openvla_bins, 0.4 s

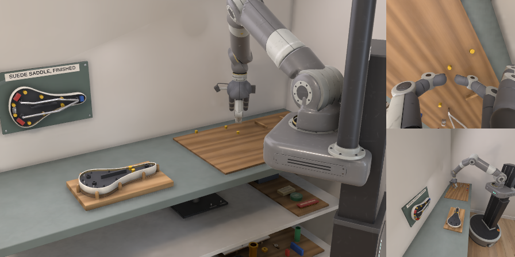R 188 -34 2076, 0 93 36, 9 -36 93, 16, tips 0 -21 158, 30 123 159, 0 18 160, -30 125 157. Base. Camera 803, -1 -93 -37

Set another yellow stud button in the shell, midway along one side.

128 134 131 128 128 128 26 128 128 128 128 128 128 128 128 128 128 128 128 128 128 128
